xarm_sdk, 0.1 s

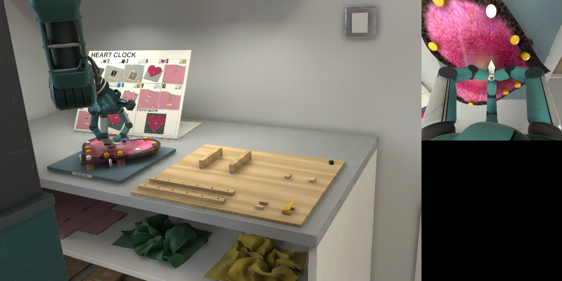R 422 306 914, 0 0 -100, -90 43 0, 12, tips 0 -15 136, 12 7 136, -12 7 136. Base. Camera -411 -641 1314, 77 55 -32, 56 -82 -7
arm.set_servo_cartesian([422.4, 305.5, 913.6, 179.7, 0.2, -115.4])
arm.set_gripper_position(68)
arm.move_thumb(0.0, -14.7, 136.2)
arm.move_index(12.0, 6.9, 135.5)
arm.move_middle(-12.2, 7.0, 135.6)
base.move(0.0, 0.0, 0.0)

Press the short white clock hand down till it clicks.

arm.set_servo_cartesian([422.2, 305.4, 912.5, 179.8, 0.2, -115.4])
arm.set_gripper_position(64)
arm.move_thumb(0.0, -15.0, 136.1)
arm.move_index(11.7, 6.8, 135.3)
arm.move_middle(-11.9, 6.9, 135.4)
base.move(0.1, 0.0, 0.0)
